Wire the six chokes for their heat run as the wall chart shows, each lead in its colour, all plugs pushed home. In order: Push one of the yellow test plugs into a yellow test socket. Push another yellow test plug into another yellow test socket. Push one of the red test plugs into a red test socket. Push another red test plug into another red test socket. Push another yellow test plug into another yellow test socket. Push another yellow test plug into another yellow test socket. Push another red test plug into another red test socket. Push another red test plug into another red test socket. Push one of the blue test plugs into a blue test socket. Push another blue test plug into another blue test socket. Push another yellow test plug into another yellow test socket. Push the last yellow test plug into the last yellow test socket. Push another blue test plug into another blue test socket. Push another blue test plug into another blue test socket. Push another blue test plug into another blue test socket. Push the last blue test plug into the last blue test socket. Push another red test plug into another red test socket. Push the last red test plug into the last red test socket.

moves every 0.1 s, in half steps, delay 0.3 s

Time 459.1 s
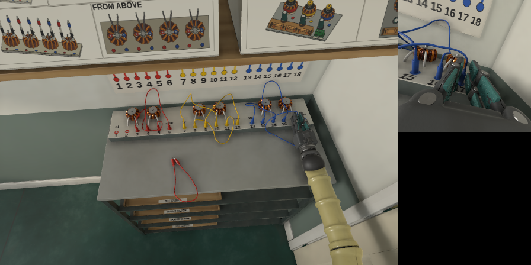C557 R607724415493496600600501507015e602708240

R501500486498500499500
R503498467
R505486433
R504472404
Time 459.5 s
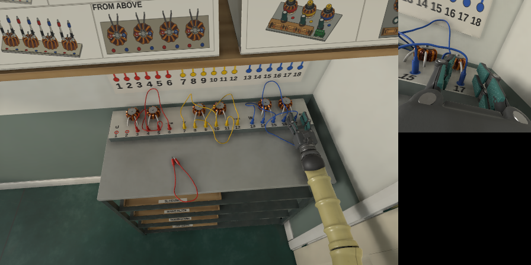C557 R607724415493496600600501507050e602708240

R507466391494500501500
R503466396490500500500
R499476430488498499500
R496490469488498499500
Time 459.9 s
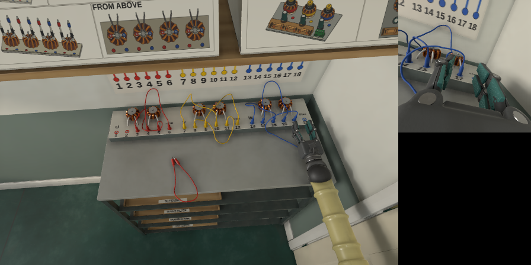C557 R609721399494498600600500506050e606709226

R497498495488498499500
R496500499487498500500
R502494494488500499500
R497498495488500499500
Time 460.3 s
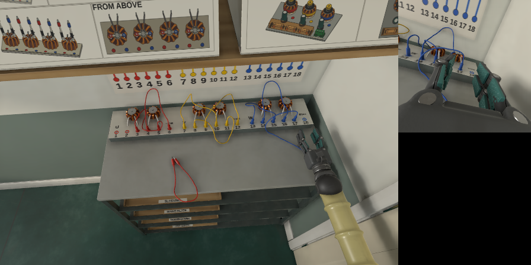C557 R609717387493506600600500507050e611701211

R495500496487500500500
R497496498487500500500
R498496496488500499500
R498498496487500497500
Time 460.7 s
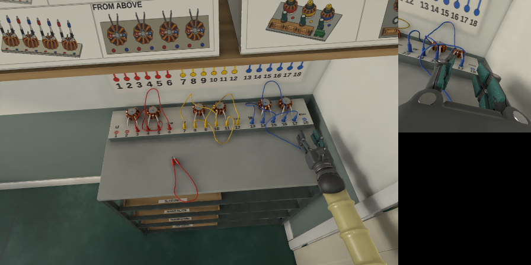C557 R609717386493515599600500507050e613692211

R499500494484500498500e505448504
R499498494481500498500
R497496495478500498500
R494496495480498499500
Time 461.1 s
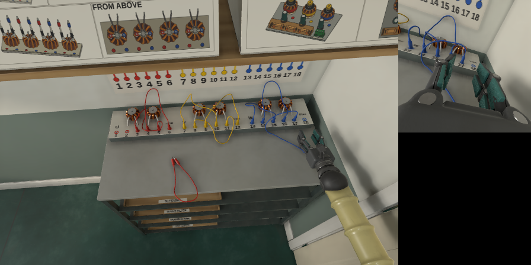C557 R609717386494524597600500507050e614683212

R495498496480498499500
R499498494474500497500e499494512
R497496490461498495500
R497496488449496490500
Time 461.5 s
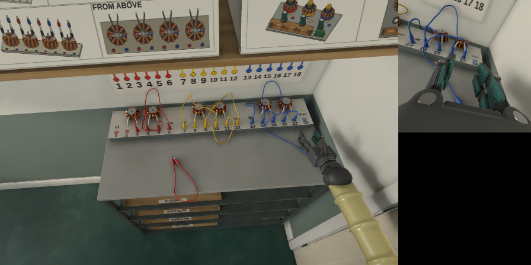C557 R609717384493535593600500507050e614676213

R497490488447492486500
R496490489448486482500
R496488492451480479500
R495488496451476479500
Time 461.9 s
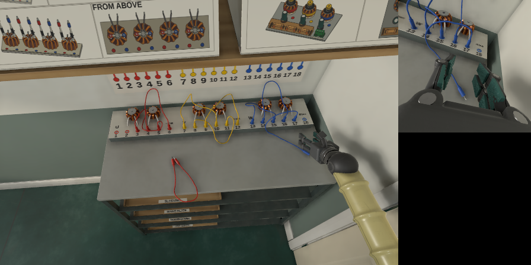C557 R609716382494563577600497509050e614673217

R496492502451476482500
R495494506450474483500
R494496508451472484500e463476605
R495500509453472486500e457482606
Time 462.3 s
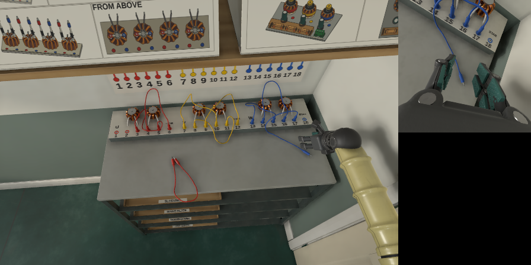C557 R609715380495585553596490524050e611667230

R497506508455468490500
R497510508461462492500
R498514506475454493500
R499524504488454496500
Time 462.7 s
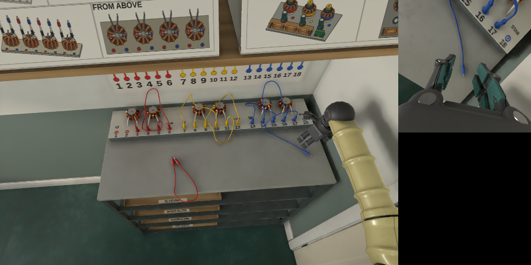C557 R608715382498599516587494550050e603662251

R499542502497464498500
R499550502500478497500
R500546500
R499530502500498500500
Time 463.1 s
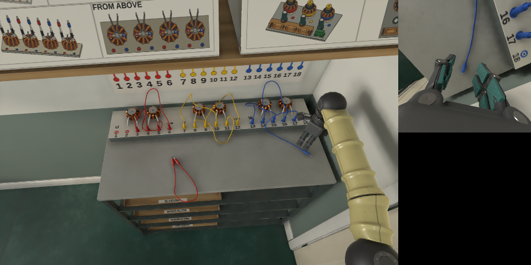C557 R608720383499600499566501575050e596661264

hold
hold
R498498499
hold
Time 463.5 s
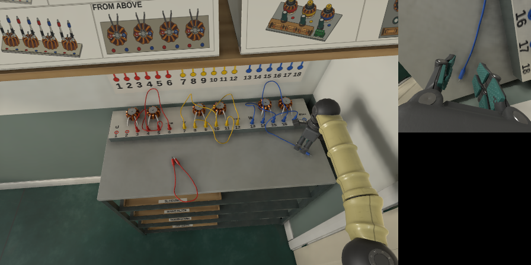C557 R608728383500600499561501579050e596665264

R502504497501502498480
R509514495501508498500
R512524491500510500500
R509534495500510500500
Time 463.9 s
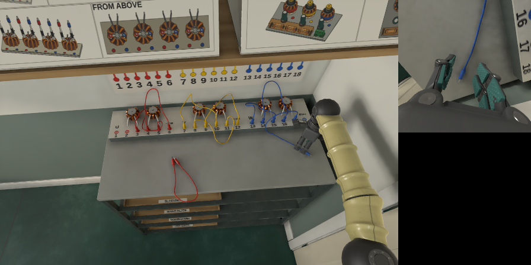C557 R608728383500600499561501579050e596665264

R504536498
R500526500501504498500
R497514500
hold
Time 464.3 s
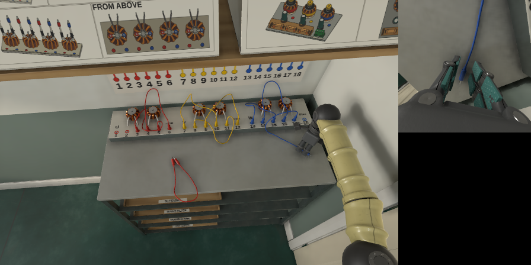C557 R610733382500600499566500575030e597667263

hold
hold
R498502499500498500478
hold
R498502499500500500500
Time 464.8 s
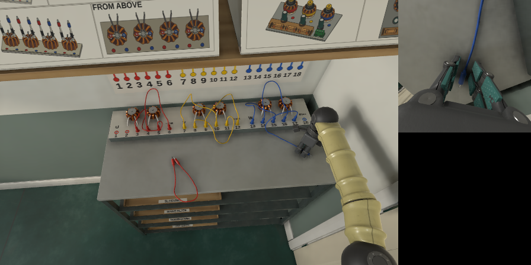C557 R610737382501600500567500574030e597668263

hold
hold
hold
R499494502500500500496
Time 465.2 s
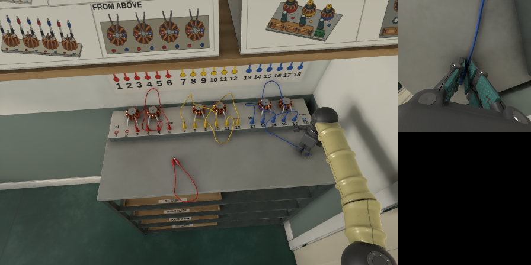C557 R610737381500600500567500574011e597668263

R499476502
R499446502
R498410503506502499500e505474494
R498392509514504498500
R499404514530510498500
R502420520544516496500
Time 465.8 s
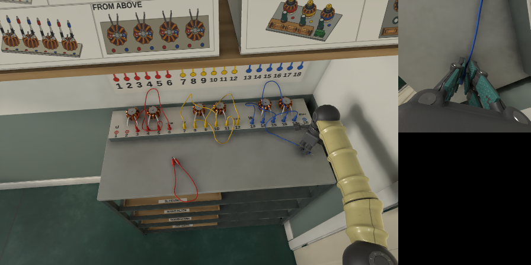C557 R610732382500600500567500574011e597666263

R503434522549520496500
R501438524552522495500
R499444527554522497500
R500444528551522500500
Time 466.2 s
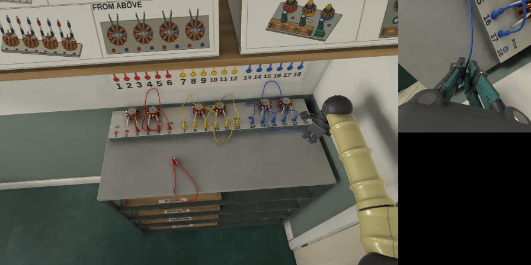C557 R610712385503598520572484567011e602660254

R502444530552522502500e518516448
R501446531553520507500e516520454
R498448534554518512500e513520462
R499446537553514517500e510522472
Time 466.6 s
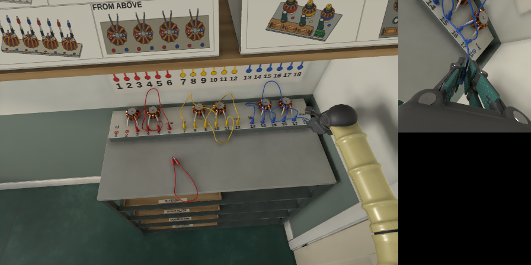C557 R611699391512584553581461544011e607660241

R498450542552510518500
R500456546552506521500
R499462550553500524500
R498466552551496525500
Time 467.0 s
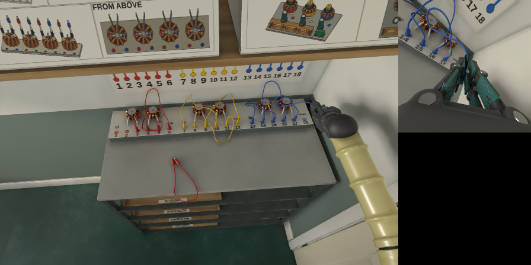C557 R611687398515560579589457516011e610664234

R495472558551492525500
R496480553545490523500
R496490540528492517500
R499498527514494511500
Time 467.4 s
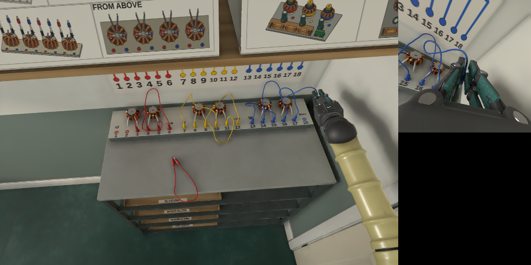C557 R611679409508529595595469501011e610670235

R498498522508496506500
R495498522507496508500
R495500526505496509500
R500498523505496507500e487436526
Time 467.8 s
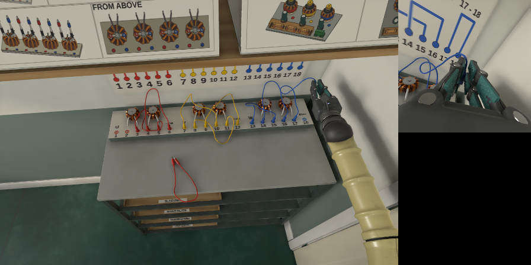C557 R611676418500508600598482502011e608673241

R502494520505496507500e486440527
R502494520505498507500e486460524
R501514531503498510500e481478541
R508538542500498516500
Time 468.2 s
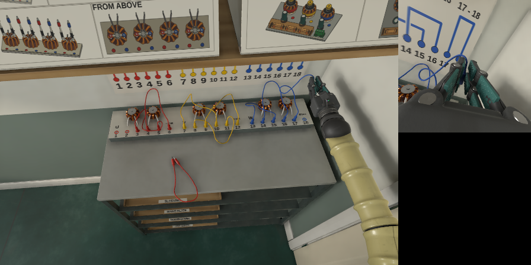C557 R610677422496504600599487504011e605664246

R515564517499498514500
R523582477498500509500
R528598448
R523606445502500501500
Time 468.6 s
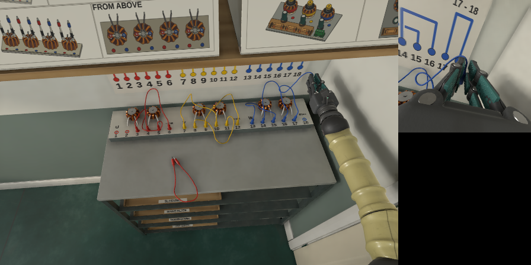C557 R611678428493501600600494507011e601657255

R511606460
R503598474
R497570485
R499546489
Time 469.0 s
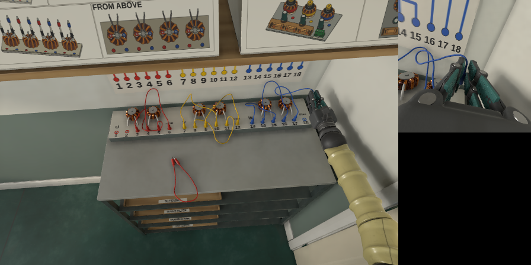C557 R617700421493501600600500507011e604666250

R499522494
hold
hold
hold
